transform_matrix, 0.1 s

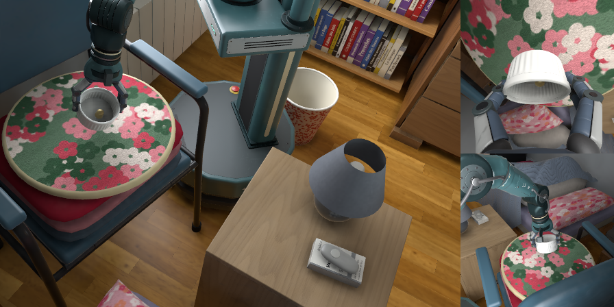R 475 309 750, 22 12 -97, -97 -10 -23, 79, tips 0 -49 123, 10 44 123, -10 46 123. Camera 474 1007 1468, -28 -56 -78, -95 28 14
matrix: 0.126 -0.968 0.218 0.475 -0.987 -0.101 0.121 0.309 -0.095 -0.231 -0.968 0.750; gripper: 0.079; thumb: 0.000 -0.049 0.123; index: 0.010 0.044 0.123; middle: -0.010 0.046 0.123

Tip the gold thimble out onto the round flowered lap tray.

matrix: 0.197 -0.940 0.280 0.493 -0.980 -0.199 0.020 0.299 0.037 -0.278 -0.960 0.752; gripper: 0.064; thumb: 0.000 -0.011 0.118; index: 0.010 0.013 0.119; middle: -0.010 0.014 0.119
